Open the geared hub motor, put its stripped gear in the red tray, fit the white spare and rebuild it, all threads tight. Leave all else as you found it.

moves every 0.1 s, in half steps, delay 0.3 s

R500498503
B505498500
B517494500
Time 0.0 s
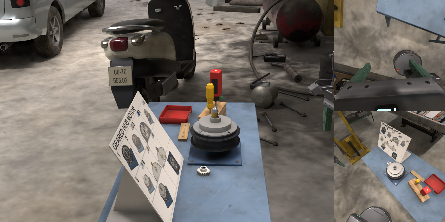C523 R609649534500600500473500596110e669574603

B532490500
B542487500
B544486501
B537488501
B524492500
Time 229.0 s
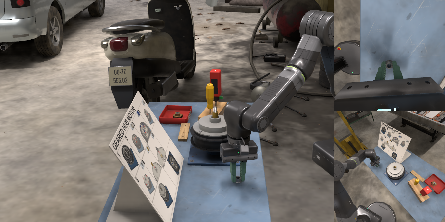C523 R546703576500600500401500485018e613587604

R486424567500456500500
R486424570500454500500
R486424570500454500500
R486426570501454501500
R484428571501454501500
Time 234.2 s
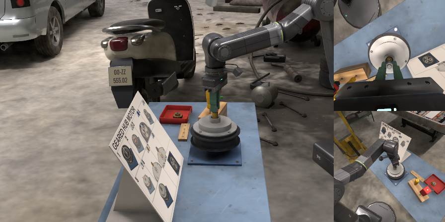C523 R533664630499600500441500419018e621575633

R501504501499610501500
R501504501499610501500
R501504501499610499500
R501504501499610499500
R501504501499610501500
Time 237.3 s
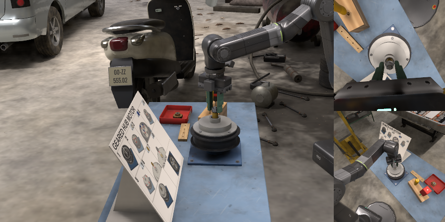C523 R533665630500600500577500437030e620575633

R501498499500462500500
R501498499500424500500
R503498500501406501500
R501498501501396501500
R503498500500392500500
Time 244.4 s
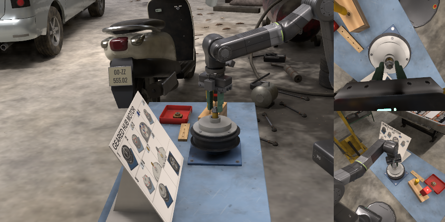C523 R533664630499600500577501437030e621575633

R503498500500464500500
R501498501500424500500
R501498501500404500500
R503500500500396500500
R503500500501392499500
R503498500501392499500
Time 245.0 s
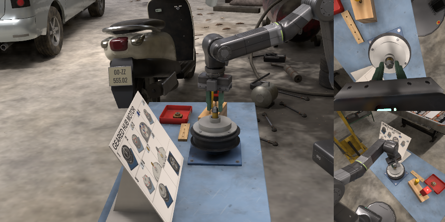C523 R533664630499600500598501479030e621575633

R501498499500392500500
R501498501500392500500
R501498501500392500500
R503498500500392500500
R503498500501392501500
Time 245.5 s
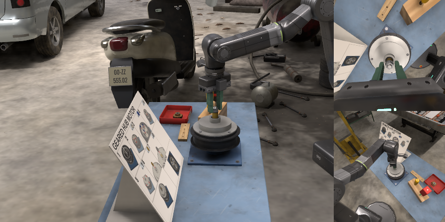C523 R533664630500600500568500573030e620575633

R503500500501392501500
R503500500500392500500
R500498500500392500500
R500498500500392500500
R503498500500390500500
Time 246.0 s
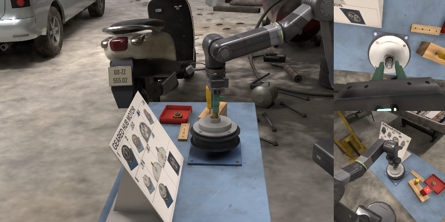C523 R533664630499600500481500598030e621575633

R503498500501390501500
R501498501501392501500
R503500500500392500500
R503500500500392500500
R501498501501392501500
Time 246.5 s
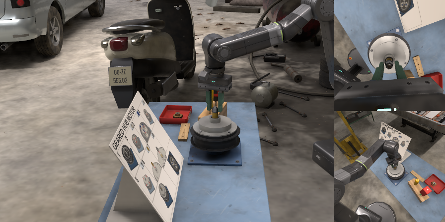C523 R533664630499600500406499533030e621575633

R501498501501392501500
R503498500500392500500
R503498500500394500500
R501498499501400501500
R501498499501414501500
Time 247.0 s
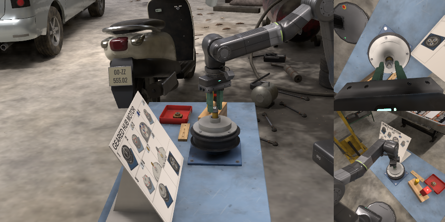C523 R533664630500600500423500436030e620575633

R503500500500450500500
R501500501500484500500
hold
R503498500500500500470
R503498500
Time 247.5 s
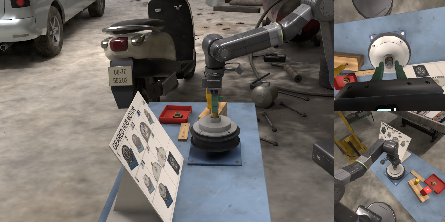C523 R533664630500600500484500401030e620575633

hold
hold
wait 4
R501498501500538500500
R501498501500576500500
R501498501500594500500
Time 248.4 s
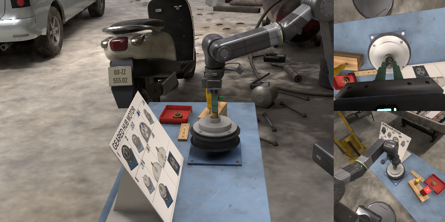C523 R533664630500600500484500401018e620575633

R501498501499604501500
R503498500499608501500
R503498500500608500500
R503498500500608500500
R501498501499608501500
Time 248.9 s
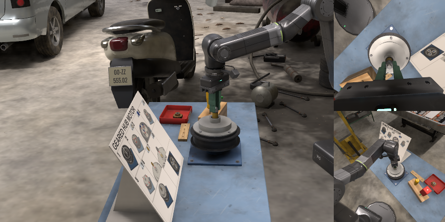C523 R533664630500600500426500433018e620575633

R500498500499608501500
R500498500500610500500
R500498500499610501500
R500498500499608501500
R500498500499608501500
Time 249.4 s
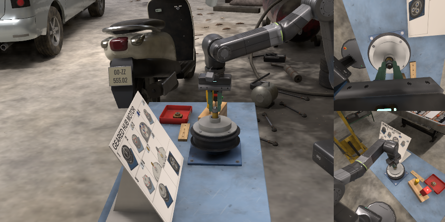C523 R533664630500600500408500539018e620575633

R500498500499608501500
R500498500499608501500
R500498500499608501500
R500498500499608501500
R501498501499610501500
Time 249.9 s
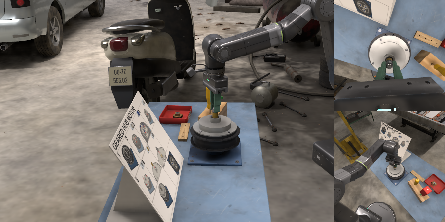C523 R533664630500600500477500597018e620575633

R501498501499610501500
R501498501499608501500
R501498501499608501500
R501500501499608501500
R501500501499608501500
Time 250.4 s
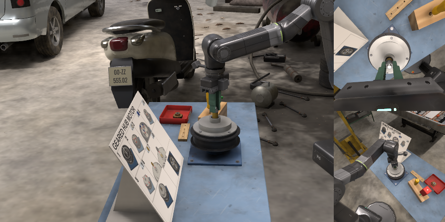C523 R533664630500600500579500561018e620575633

R501500501499608501500
R501500501500600500500
R501500501500584500512
R501500501500550500500
hold
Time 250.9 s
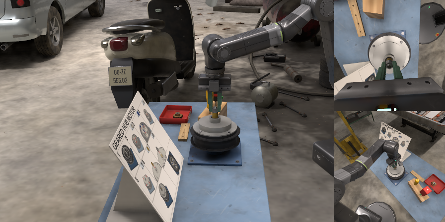C523 R533664630500600500593500464018e620575633

R503498500500502500500
hold
hold
hold
R500498500501464501500
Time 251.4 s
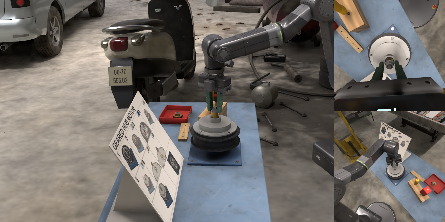C523 R533665630500600500578500437030e620575633

R501498501501424501500
R503498500500404500500
R503500500500396500500
R501500501500392500500
R501498501500392500500
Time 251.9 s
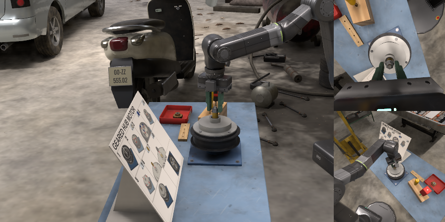C523 R533664630499600500592501461030e620575633

R503498500500392500500
R503498500500392500500
R501498499500392500500
R501500499500392500500
R503500500501392501500
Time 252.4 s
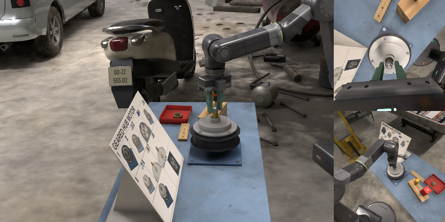C523 R533664630499600500575501566030e621575633

R501498501501392501500
R501498501501392499500
R503500500501392499500
R503498500500392500500
R503496500501392501500
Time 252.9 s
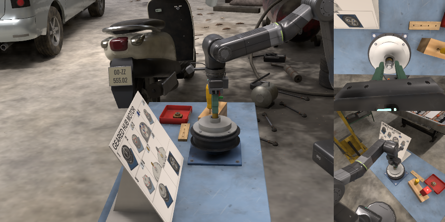C523 R533664630499600500492500600030e621575633

R501498501501390501500
R503500500500390500500
R501500501500392500500
R500498500500392500500
R501498499500392500500
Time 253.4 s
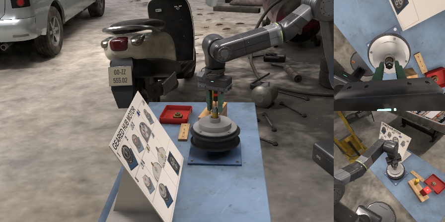C523 R533664630499600500410499543030e620575633

R503498500501392501500
R503498500501392501500
R503498500500394500500
R501500501500400500500
R501500501500414500500
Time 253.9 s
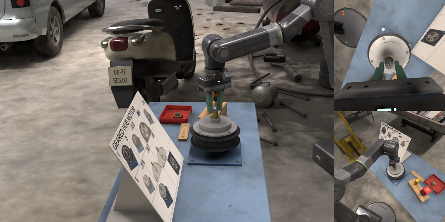C523 R533664630499600500423500436030e620575633

R503498500500450500500
R503498500500484500500
hold
R503498500500500500470
hold
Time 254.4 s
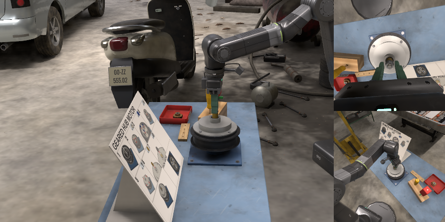C523 R533665630500600500483500401030e620575633

hold
hold
hold
hold
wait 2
R501500501500538500500
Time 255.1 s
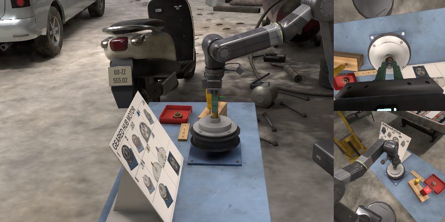C523 R533664630500600500484500401018e620575633

R501500501500576500500
R501500501500594500500
R501500501500604500500
R501500501500608500500
R501500501500608500500
R501500501500608500500
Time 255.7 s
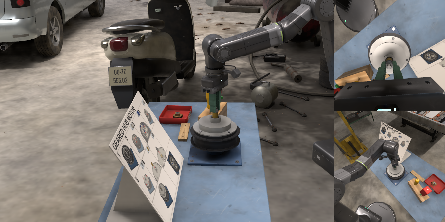C523 R533664630500600500426500433018e620575633

R501500501499608501500
R501500501499608501500
R501500501500610500500
R501500501500610500500
R501500501500608500500
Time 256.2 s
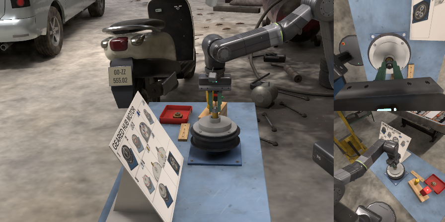C523 R533665630500600500404500530018e620575633

R501500501499608501500
R501500501499608501500
R501500501499608501500
R501500501499608501500
R501500501499608501500
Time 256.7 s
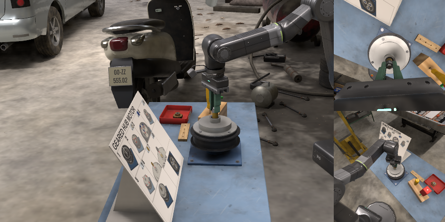C523 R533665630500600500467500595018e620575633

R501500501499610501500
R501500501499610501500
R501500501499608501500
R501500501499608501500
R501500501499608501500
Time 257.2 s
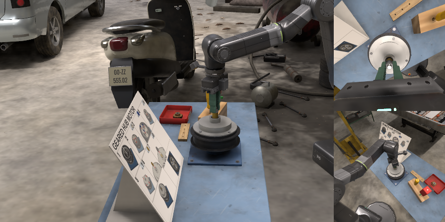C523 R533665630500600500565500576018e620575633

R501500501499608501500
R501500501499608501500
R500500500499600501500
R500500500499584501512
R500500500499550501500
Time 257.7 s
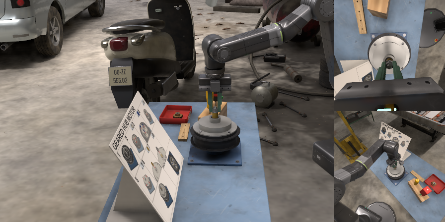C523 R533665630500600500599500483018e620575633

hold
R500500500500502503500
hold
R503498500
hold
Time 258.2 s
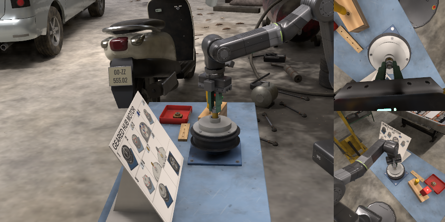C523 R533665630500600500577500437028e620575633

hold
hold
R503498500500464500500
R503498500500424500500
R503498500500404500500
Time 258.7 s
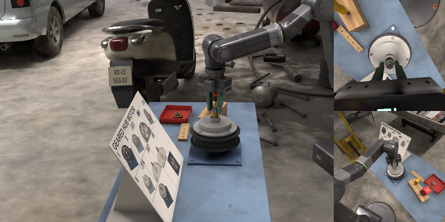C523 R533665630499600500578501437030e620575633

R501500501501396499500
R501500501501392499500
R501498499500392500500
R503498500500392500500
R503498500500392500500
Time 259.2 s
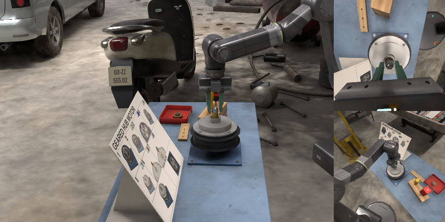C523 R533665630500600500598500520030e620575633

R501498501500392500500
R501498501500392500500
R501498499501392501500
R501500499501392501500
R503500500500392500500
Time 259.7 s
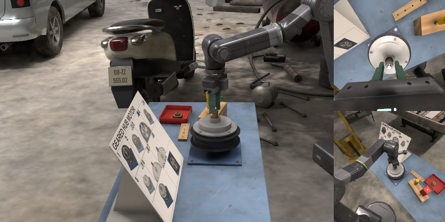C523 R533665631500600500542500591030e620575633

R501498501500392500500
R501498501500392500500
R503498500501392501500
R503498500501390501500
R503498500501390499500
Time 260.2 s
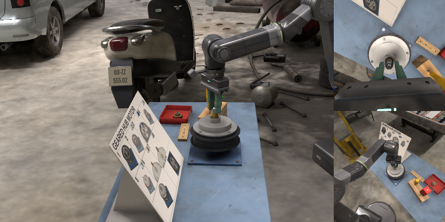C523 R533665630500600500435500576030e620575633

R503500500501392499500
R500500500500392500500
R503498500500392503500
R503498500501392501500
R503498500500392500500
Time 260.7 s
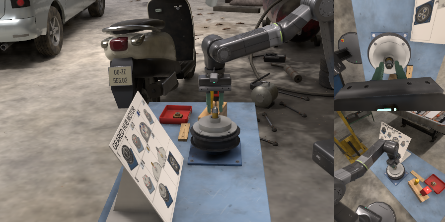C523 R533665630500600500400500493030e620575633

R501500501500394500500
R501498501500400500500
R503498500500414500500
R501498499500450500500
hold
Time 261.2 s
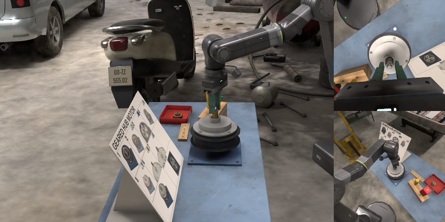C523 R533665630500600500463500407030e620575633

hold
R501500501500500500470
hold
hold
R503498500
hold
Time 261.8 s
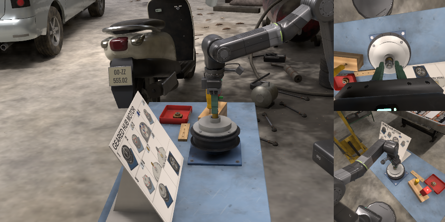C523 R533665630500600500484500401030e620575633

hold
hold
hold
R503498500500536500500
R503498500500574500500
R503498500499592501500
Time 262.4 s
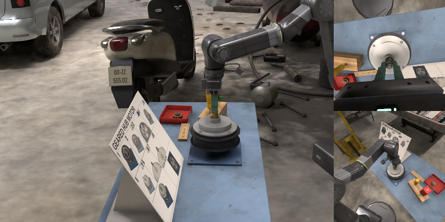C523 R533665630500600500484500401020e620575633

R503498500499600501500
R503498500500604500500
R503498500500606500500
R503498500500606500500
R501498499500606500500
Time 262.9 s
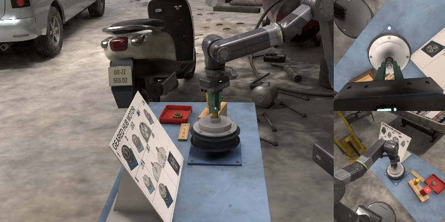C523 R533665630500600500415500448020e620575633

R501498499499606501500
R501498499499604501500
R500498500499604501500
R500498500499606501500
R500498500499606501500
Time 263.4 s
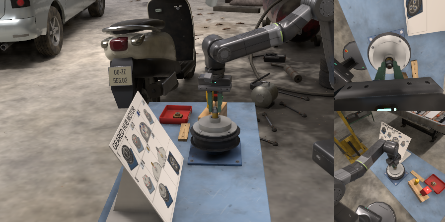C523 R533665630500600500410500544020e620575633

R500498500499606501500
R500498500499606501500
R500498500499606501500
R500498500499606501500
R500498500499606501500
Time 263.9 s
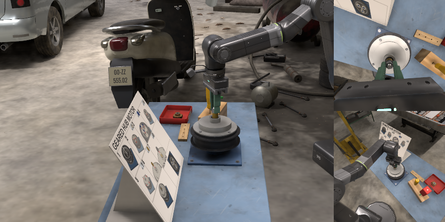C523 R533665630500600500480500598020e620575633

R500498500499606501500
R499498501499606501500
R500498503499604501500
R500498503499604501500
R501498501500606500500
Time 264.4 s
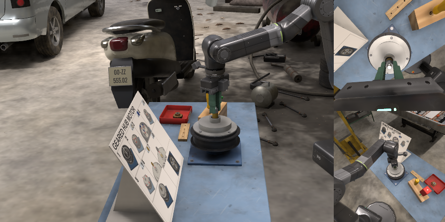C523 R533665630500600500573500569020e620575633

R501500501500606500500
R501500499500598500500
R500500500500584500500
R500500500501550501500
hold
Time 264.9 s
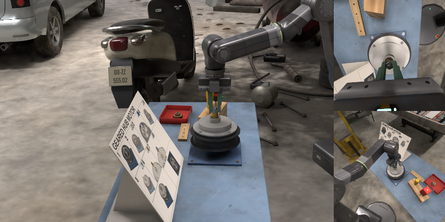C523 R533665630500600500595500469018e620575633

R500500500499506501500
hold
hold
R501500501500528500500
R501500501500552500500
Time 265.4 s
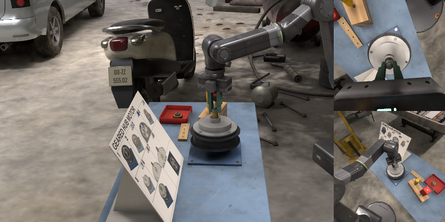C523 R533665630500600500586500450019e620575633

R500500500499560501500
R500500500499556501500
R501500501500534500500
hold
R501500501501504501500
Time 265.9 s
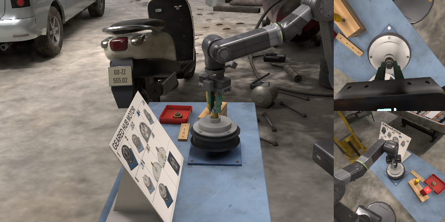C523 R533665630499600499560500420021e620575633

hold
hold
R501500501500500500519
hold
hold
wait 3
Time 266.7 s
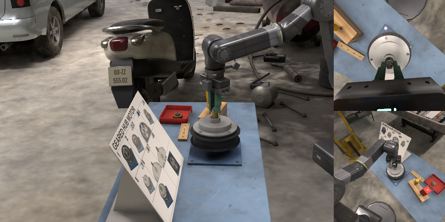C523 R533665630499600500556500417021e620575633

hold
hold
R503494500
R503484500
R506470500
R516452498500494500500
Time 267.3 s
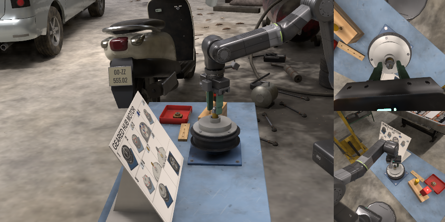C523 R532665630499600500556500417040e620575633

R531440497500484500540
R556442493500470500540
R580452491500458500540
R592458488500450500540
R590464487500450500540
